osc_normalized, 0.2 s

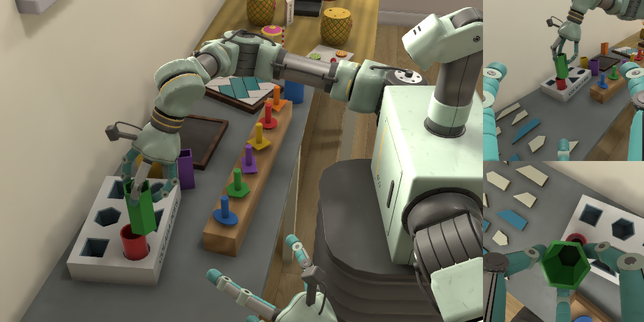R 578 0 232, 38 29 -88, -9 -93 -34, 49, tips 0 -31 146, 29 17 146, -28 16 146. L 344 262 301, 63 -77 -14, -69 -63 35, 142, tips 0 82 147, 71 -41 147, -71 -41 147. Base. Camera 332 760 943, 4 -77 -64, -100 -4 -2

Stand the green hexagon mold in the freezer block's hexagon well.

[0.217, -0.188, -0.001, -0.010, 0.012, -0.123, 0.52, 0.000, 0.000, 0.000, 0.000, 0.000, 0.000, 0.000, 0.000, 0.000, 0.000, 0.000, 0.000, 0.000, 0.000, 0.000, -1.00, 0.000, 0.000, 0.000, 0.000, 0.000, 0.000, 0.000, 0.000, 0.000, 0.000, 0.000, 0.000]
